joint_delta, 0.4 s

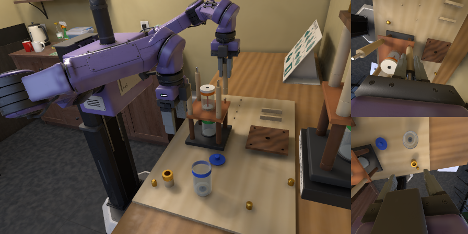R joints 136 61 60 112 -28 -115 84, 445 -270 264, 0 0 -100, 0 -100 0, 70. L joints 117 23 81 84 -27 -116 9, 510 57 279, 0 1 -100, 100 1 0, 19. Torso joints 715. Base. Camera 696 -769 627, -38 76 -53, 92 39 -10

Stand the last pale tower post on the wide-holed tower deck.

R500501500500500500499500 L490500498509482519496481 B500500500
